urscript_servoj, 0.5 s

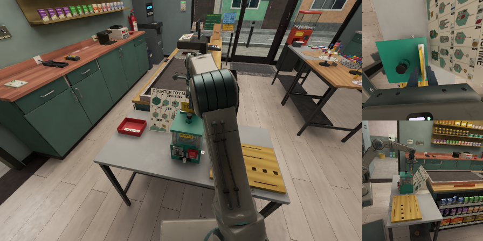R joints -20 34 -21 73 12 76 104, 639 76 286, 0 0 -100, 97 -25 0, 20. Torso joints 518. Base. Head -1 41. Camera 8 148 734, 75 -2 -66, -3 -100 0
servoj([-0.3530, 0.5904, -0.3640, 1.2694, 0.2047, 1.3188, 1.8223])
rq_move(208)
set_torso([0.518])
set_base([0.000, 0.000, 0.0000])
set_head([-0.0253, 0.7242])

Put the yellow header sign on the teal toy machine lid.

servoj([-0.3612, 0.5419, -0.3714, 1.2012, 0.1886, 1.4320, 1.8403])
set_base([0.000, 0.000, 0.0002])
set_head([-0.0276, 0.7247])
